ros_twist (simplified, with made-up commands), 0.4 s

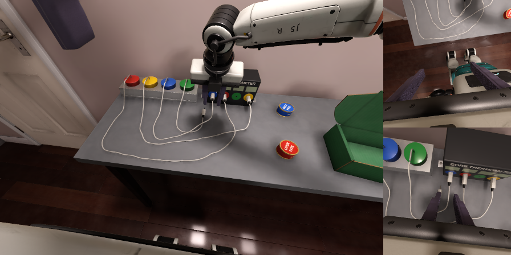R 559 -8 80, 35 -1 -94, -2 -100 0, 35. L 250 175 387, 0 0 -100, 0 -100 0, 128. Camera 146 10 417, 64 8 -76, 13 -99 0

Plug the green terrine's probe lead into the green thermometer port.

right_twist: {linear: {x: -0.018, y: 0.057, z: -0.044}, angular: {x: 0.01, y: 0.01, z: 0.00}}
right_gripper: {position: 0.035}
left_twist: {linear: {x: 0.000, y: 0.000, z: 0.000}, angular: {x: 0.00, y: 0.00, z: 0.00}}
left_gripper: {position: 0.128}
